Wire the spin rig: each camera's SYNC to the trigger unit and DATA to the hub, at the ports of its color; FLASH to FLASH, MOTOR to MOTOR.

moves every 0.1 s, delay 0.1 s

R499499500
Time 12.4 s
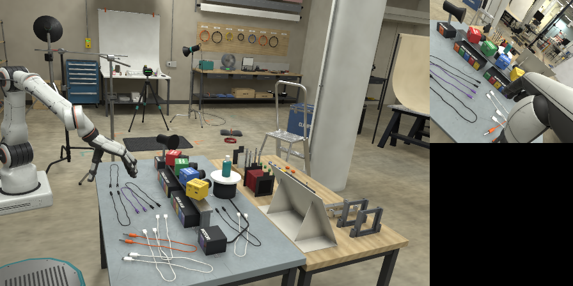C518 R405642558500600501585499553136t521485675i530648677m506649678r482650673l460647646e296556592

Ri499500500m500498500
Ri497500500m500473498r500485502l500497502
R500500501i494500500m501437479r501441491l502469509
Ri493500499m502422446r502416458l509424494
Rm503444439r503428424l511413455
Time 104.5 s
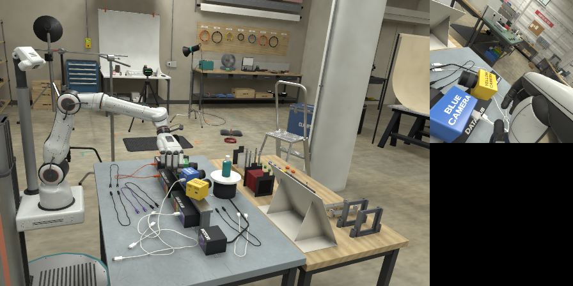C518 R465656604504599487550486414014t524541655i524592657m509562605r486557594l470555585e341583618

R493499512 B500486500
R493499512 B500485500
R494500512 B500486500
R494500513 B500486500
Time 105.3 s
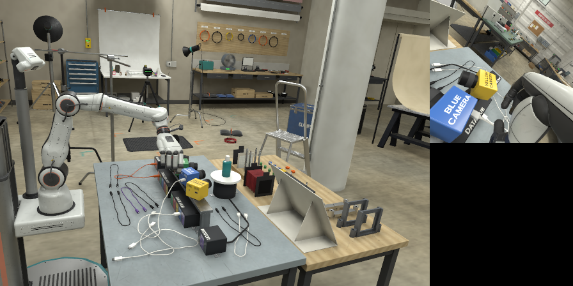C518 R465656604504599487550486414014t524541655i524592657m509562605r486557594l470555585e343583609

R498500503
hold
hold
hold
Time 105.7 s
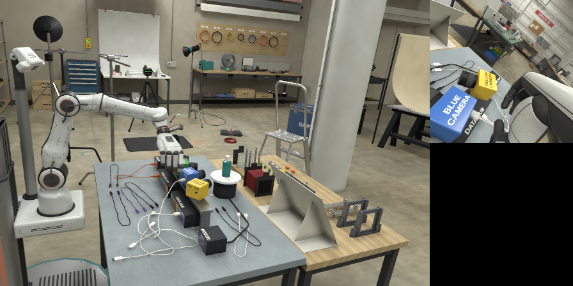C518 R465656604504599487550486414014t524541655i524592657m509562605r486557594l470555585e343583609

hold
hold
Re499504500
R499498500e499508500
Re498512499
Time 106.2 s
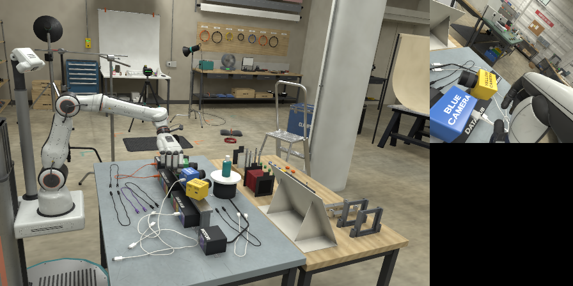C518 R465656604504599487550487414014t524541655i524592657m509562605r486557594l470555585e343584609

Re498515499
Re499518500
Re499519500
R500499499e499518500
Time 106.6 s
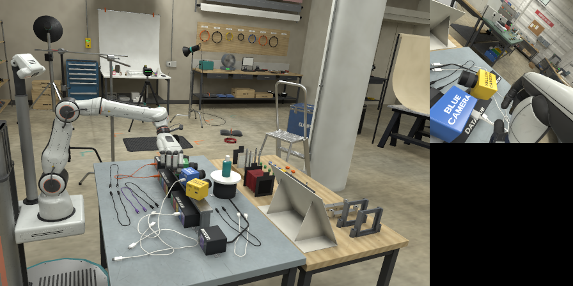C518 R465656604504599487550487414014t524541655i524592657m509562605r486557594l470555585e343592608

Re500516500
Re500513500
R499500499e500510500
Re500506500
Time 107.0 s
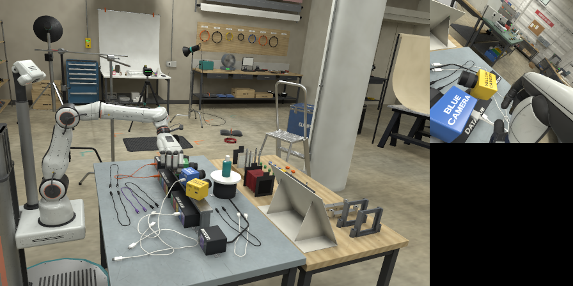C518 R465656604504599487550487414014t524541655i524592657m509562605r486557594l470555585e342598608

hold
hold
hold
R495507497501497500500
R491514493501493500500
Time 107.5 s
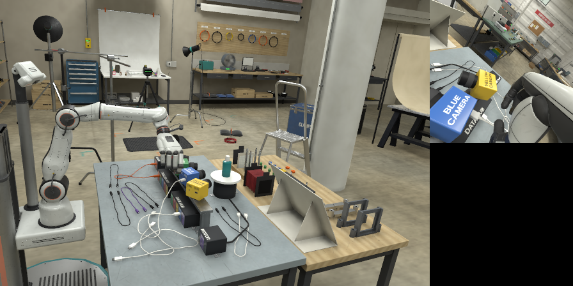C518 R465657604504599487550487415014t524541655i524592657m509562605r486557594l470555585e341598608

R487521488502488501500
R483526486503485501500
R481529484503484501500
R481530484503484501500
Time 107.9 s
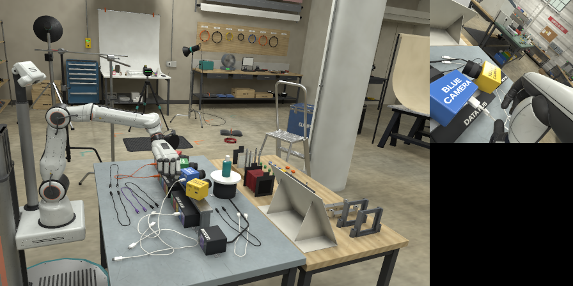C518 R459667599505599491566490425014t524541655i524592657m509562605r486557594l470555585e328596604

R481531484503484501500
R481530484503484501500
R481531483503483502500
R482531484502483502500
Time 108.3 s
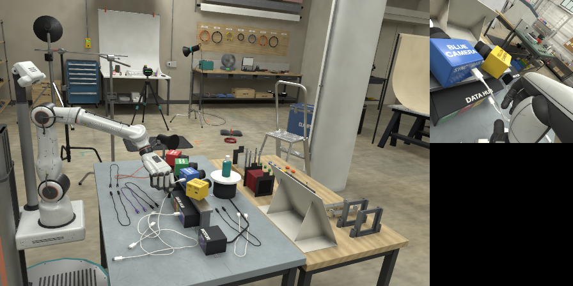C518 R451681593504600496583495444014t524541655i524592657m509562605r486557594l470555585e317596602

R482530485502484502500
R483528485502485502500
R487522487502488501500
R491515491501492501500
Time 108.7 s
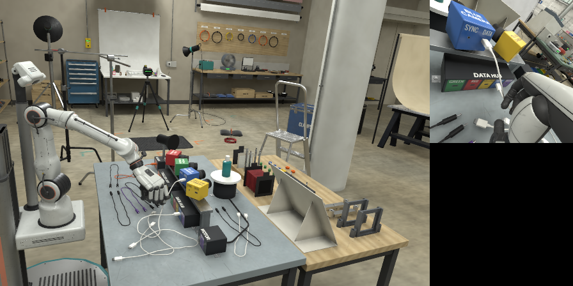C518 R443694587501600500594499465014t524541655i524592657m509562605r486557594l470555585e313596604

R495507495
hold
hold
R500500500500500500500
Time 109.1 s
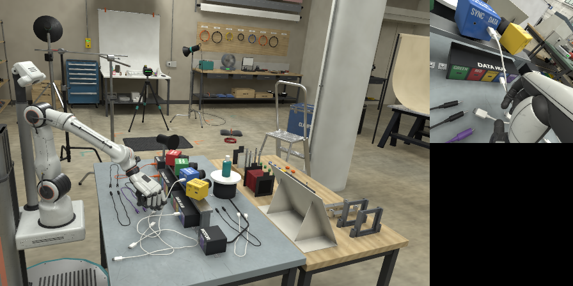C518 R441697585500600500595500470014t524541655i524592657m509562605r486557594l470555585e313596604

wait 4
R500500501
hold
hold
hold
R501505504500496500500
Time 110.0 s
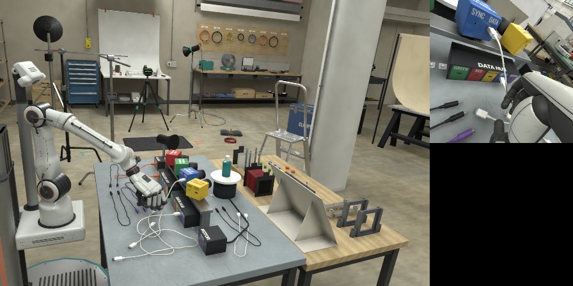C518 R441697586500600500595500470014t524541655i524592657m509562605r486557594l470555585e313596604

R503511509500493500500
R504515512500491500500
R504516513501490500500
R502516510501492500500
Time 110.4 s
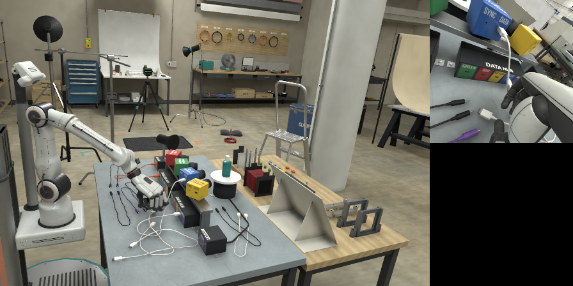C518 R443702590500600500598500481014t524541655i524592657m509562605r486557594l470555585e317596603

R501516506500495499500
R500514502
R500510501i500499500
R499506500501500500500
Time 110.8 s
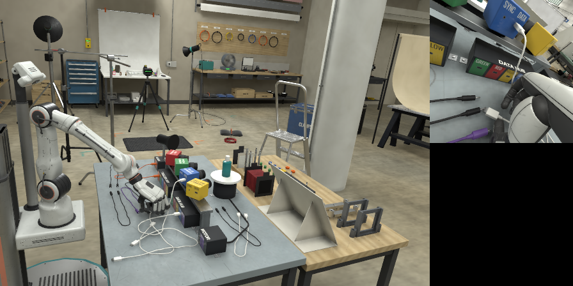C518 R444708592500600500599500487014t524541655i524592657m509562605r486557594l470555585e320596603

Ri500499500
hold
hold
R498502503498499501500i500499501
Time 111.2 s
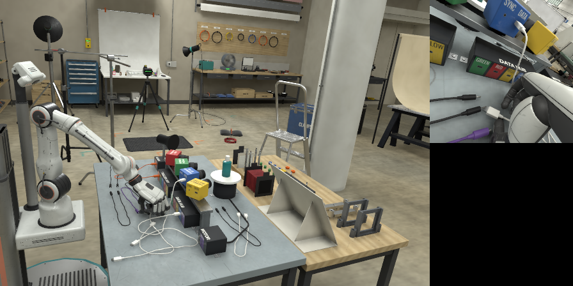C518 R444709592501600500599499487014t524541655i524592656m509562605r486557594l470555585e320596603

R498501506495498501500t500501500
R497500507493497501500
R497500508493497501500
R497500508493497501500
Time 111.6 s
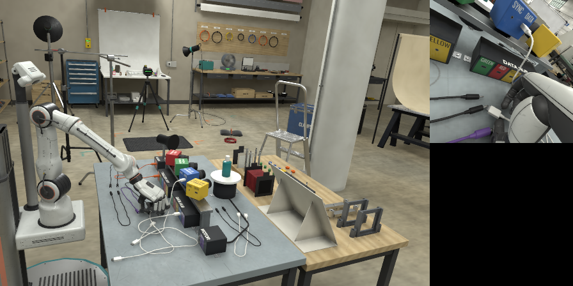C518 R443708594500600493600499490013t524542655i525591656m509562605r486557594l470555585e319596603

R498499506494497501500
Rt500499500
hold
hold
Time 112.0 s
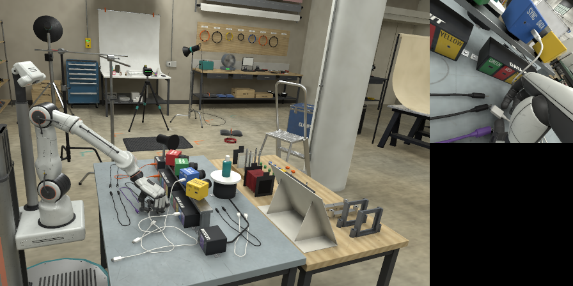C518 R443708595499599487600500493013t524542655i525591657m509562605r486557594l470555585e319596603

R499500501499500500500t500503500i500497500
Rt500505500i501495500
R500500500500500500500i501495500
Rt500503500i501495500
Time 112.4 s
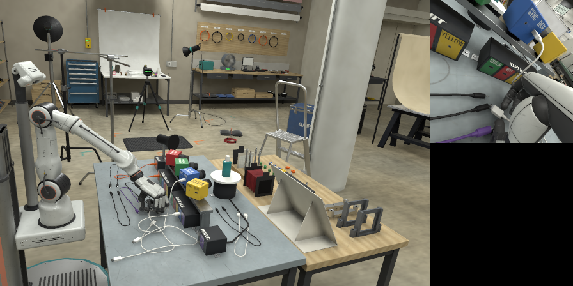C518 R443708595499599486600500493009t524545655i525588657m509562605r486557594l470555585e319596603

Rt500502500i500495500
Rt500502500i500495500
Rt500503500i500495500
Rt500499500i500499500
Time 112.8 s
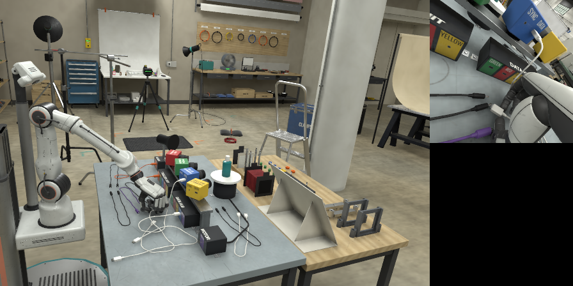C518 R443708595499599486600500493004t524547655i525584657m509562605r486557594l470555585e319596603

Rt500502499i500497499m500500499r500500499l500500499
Rt500504498i501495498m500500495r500500496l501500496
hold
Rm500500495r500500496l501501496
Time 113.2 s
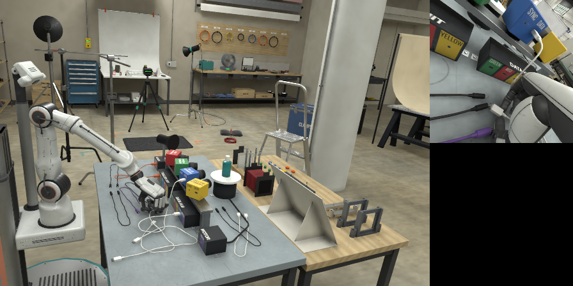C518 R443708595499599486600500493003t524548655i526582657m509562602r486557591l470555582e319596603

Rm500500496r500500496l501501496
Rm500500496r500500496
Rt501504498m500500496r500501496l500501497
R499498500t501505498i501495498m500500496r500501496l500501497
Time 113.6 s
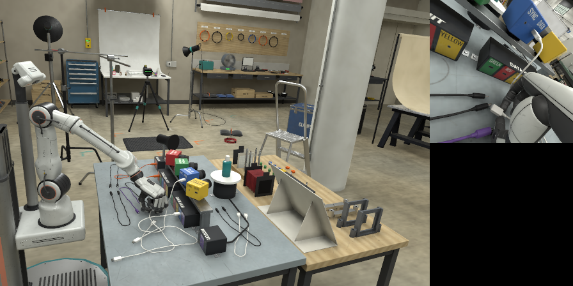C518 R443708595499599486600500493003t524548655i526582657m509562597r486557586l470556578e319596603

R499492500t501508497i501493497m500500496l500501497
R500485500i501492496m500501496r500501497l500501497
R500480498500504500500m500501497r499501497
R498481496501508500500m500501497r499502498l500501498
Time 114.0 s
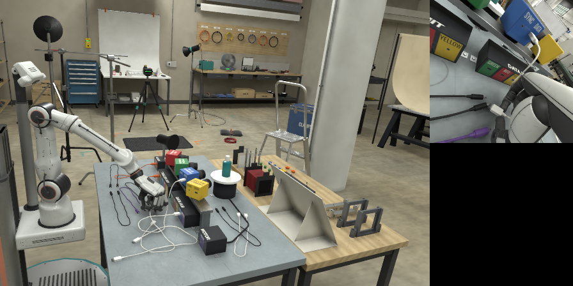C518 R443704595499599486600499492002t525549654i526581657m509563592r486558582l470558574e316596603

R497487494502513500500
R497493492502517500500m500501499r500502498l500501499
R496497491502518500500
R496497491502518499500
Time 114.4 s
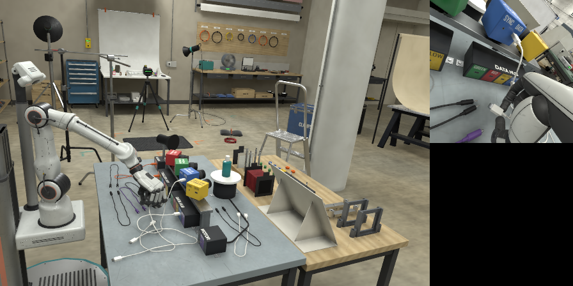C518 R441699593497599490596500471003t524549654i526581657m509564589r486560580l469559573e314596602

R496497491501518499500
R496497491501519499500
R496497492501519499500
R496497492501518499500
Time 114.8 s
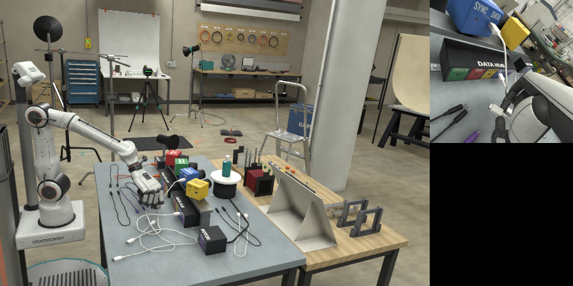C518 R439697589497600494584499446003t524549654i526581657m509564589r486560580l469559572e314596602

R496497491501518499500
R496497491501518499500
R495497492501518499500
R495497492501518499500
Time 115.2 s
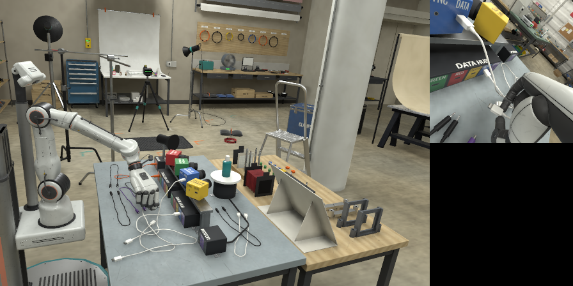C518 R437696585499600497566499425003t524549654i526581657m509564589r486560580l469559572e316596602

R496497492501518499500
R496498492500518499500
R496498494500514499500
R497498496500510499500
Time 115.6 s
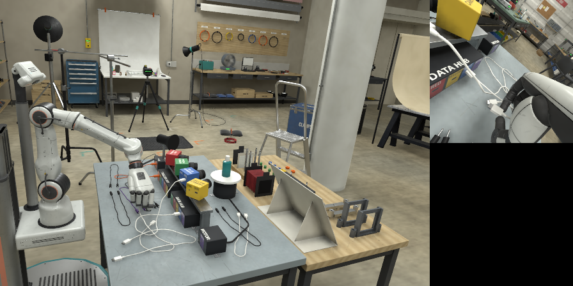C518 R435695582501600499543498410003t524549654i526581657m509564589r486560580l469559572e320596602

hold
R500500499
hold
hold
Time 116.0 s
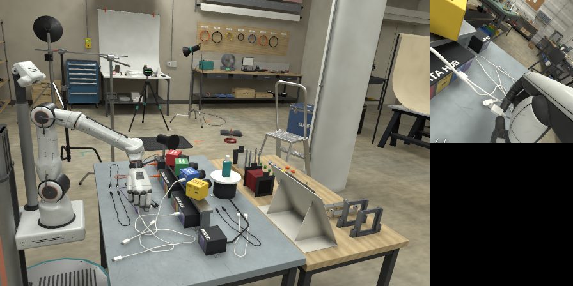C518 R435695581501600499537498407003t524549654i526581657m509564589r486560580l469559572e320596602

R499500499500497500500t501510496i502490495r500501500
R499501497500492500500t502518492i503483491m500499502r500500501l501499502
R499502495500487500500t503526486i505476485l501500501
R498503494500484500500m500500501r499500500
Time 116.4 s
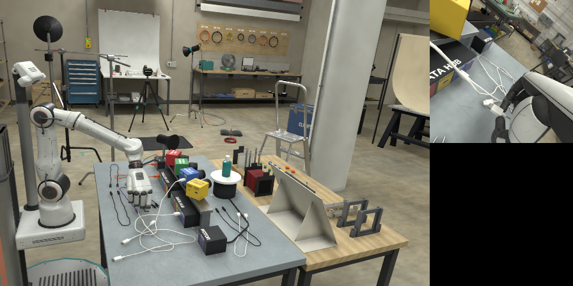C518 R435695581501600499545498411001t524549654i526581656m509563590r486560580l469559573e317596602

R498502494500483500500i505476485m500501499l500501499
R498502493501483500500t503521490m500501498
R498503493501483500500t503518492i503483490r500501499
R498503493501482500500i504482490r500501499
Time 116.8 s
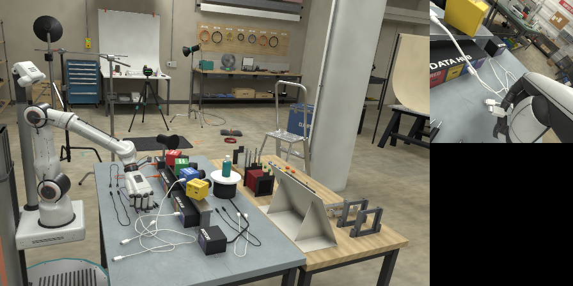C518 R434697578500600500566499425000t525559650i528573653m509564590r485560580l469560573e311597603

R498502495500486499500t499498504i499500504m500498516r500496514l502496512
R499500497500493499500t500500504i500499503r500496514
Ri500497501l501497510
Rt501504500
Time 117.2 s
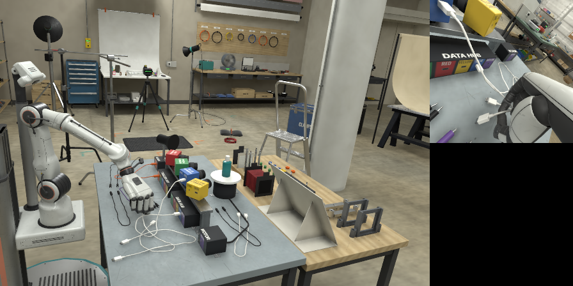C518 R434697576501600500578500438000t524557655i527575658m509561603r486557592l470555583e309597604

R500500500500500500500t500506499
hold
Rt501505497i501494496
Rt503515491i503484490m500500497r500501497l501501497
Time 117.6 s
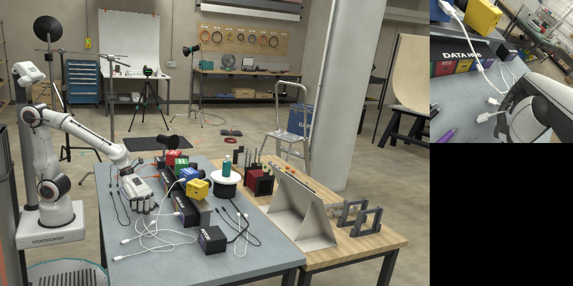C518 R434698576500600500578500438000t523559656i526575658m509562605r486557594l470555585e309597604

Rt505523485i506476483m500500495r500500496l501501496
Rt506526483i506474481r500500496
Rt505526484m500500495r500500496l501501496
Rm500500496r500500496
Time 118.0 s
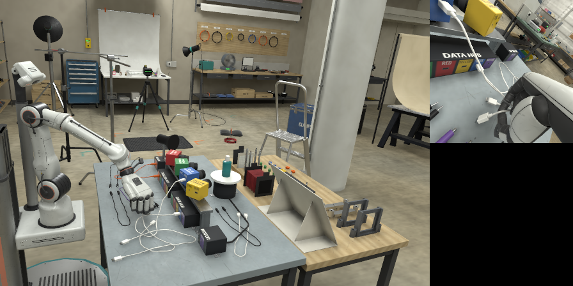C518 R434698576501600500578500438000t523560654i527573657m509562600r486557590l470556581e309597604

Rm500500496r500501496l501501497
Rm500500496r500501496l500501497
Rm500500496r500501496l500501497
Rm500500496r500501496l500501497
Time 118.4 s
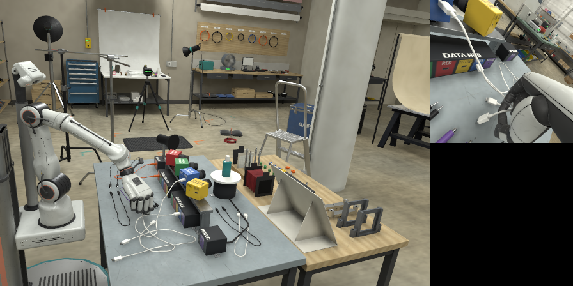C518 R434698576501600500578500438000t523560654i527573657m509562595r486558585l470558576e309597604

R499504498m500500496r500501496l500501497
R499509497m500501497l500501497
R499513496m500501497r499502498
R500513495m500502498
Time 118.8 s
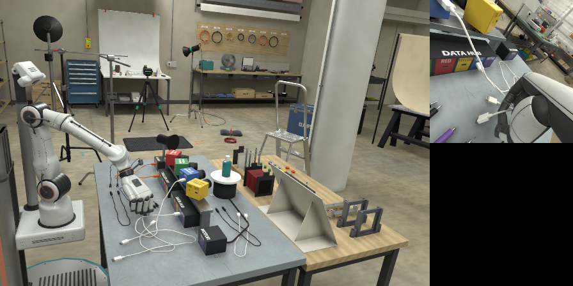C518 R433700575500600500578500438000t523560654i527573657m509563590r486559580l469559573e310597604

R499513495r499502499
R499513495
R499508497
hold
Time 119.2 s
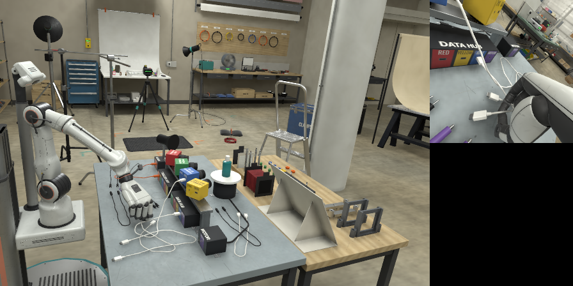C518 R433706573500600500578500438000t523560654i527573657m509564589r485561580l469559572e313596604

hold
R500500500
Rt506525485
Rt505518489i504482487m500499503r500500502l501499502
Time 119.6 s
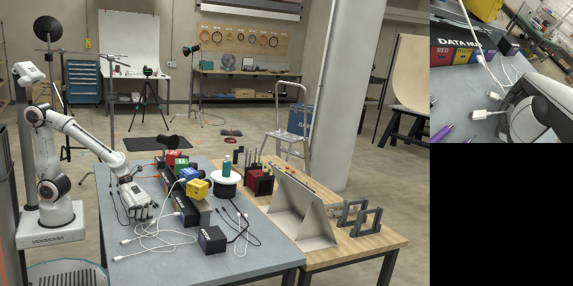C518 R433706573501600500578500438000t523560654i527573657m509564589r485561580l469559572e313596604

Rt503500497i501499495m500498509r500498506l501498505
Rt502485500i498515499m499499510r500497512l501497510
Rt501482502i497518500m499499512l501498506
Rl500499503
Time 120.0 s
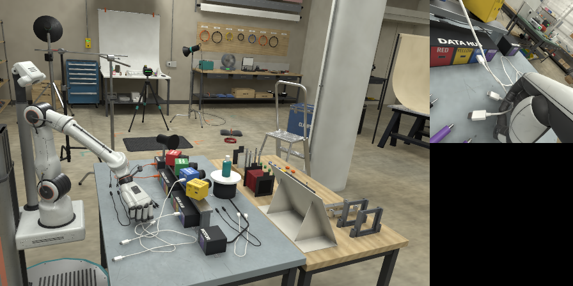C518 R433706573501600500578499438004t525549654i525585655m509562599r486558590l470556581e313596604

Rt500493501i499507501m500499505r500500503l500500502
Rm500500503r500500502
Rl501500502
Rl501500502
hold
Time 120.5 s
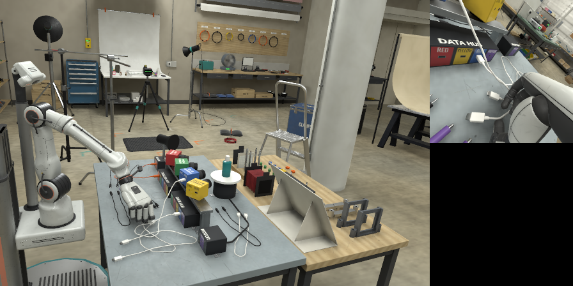C518 R433706573501600500578499438014t525541655i524592656m509562605r486557593l470556584e313596604

hold
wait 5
R500496501500497500500
R500491502500493500500
R500486503500491500500
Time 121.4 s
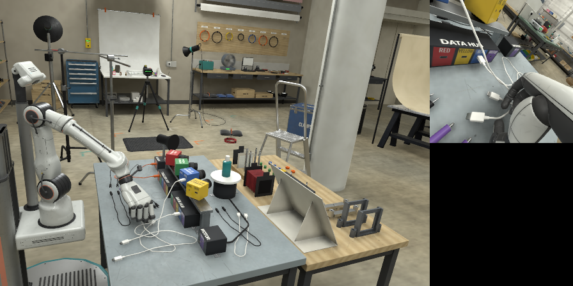C518 R433705574500600500581499442014t525542655i524592656m509562605r486557593l470556584e311597604

R501485503500490500500
R501485504500489500500
R501485504501489500500
R500487503501490500500
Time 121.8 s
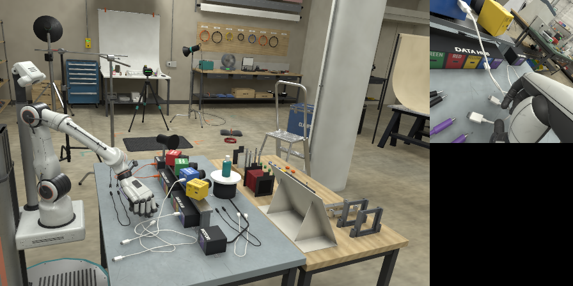C518 R434698575500600500590500456014t525542655i524592656m509562605r486557593l470556584e307597606

R500489503500491500500
R500492502500494500500
hold
hold
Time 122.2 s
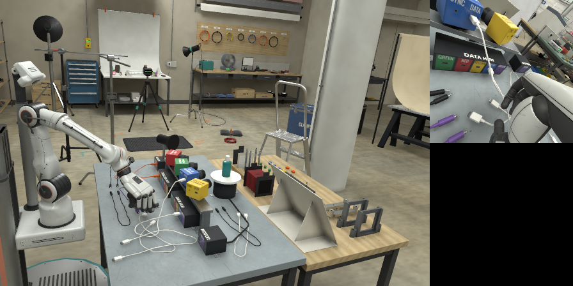C518 R434695576500600500593499464014t525542655i524592656m509562605r486557593l470556584e306597607

hold
R499503504497501501500
R499505509493501503500
R500506512491501504500
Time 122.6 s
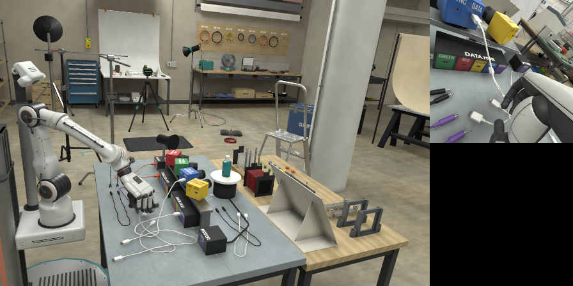C518 R433696578498600495593500463014t525542655i524592656m509562605r486557593l470556584e306597605

R500506512489501504500
R500507512489501504500
R500508513489501504500
R500508513489501504500
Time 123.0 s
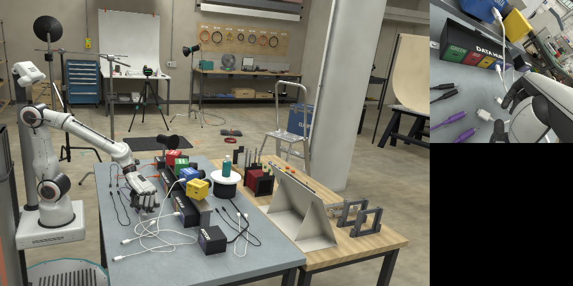C518 R433699582491597479592500461014t525542655i524592656m509562605r486557593l470556584e311597602

R500508511489501504500
R500511508492501503500
R500514504497500502500
R499513501
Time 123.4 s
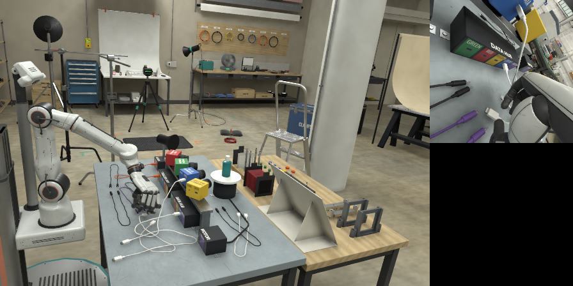C518 R433704585487594468592499460014t525542655i524592656m509562605r486557593l470556584e318596602

R499511500
R500506500500500500500
hold
hold
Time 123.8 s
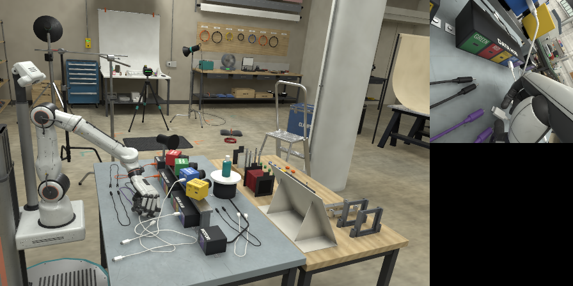C518 R433707585486594468592500460014t525542655i524592656m509562605r486557593l470556584e320596602

hold
hold
Rt500503500i500497500
Rt500505500i501495500
hold
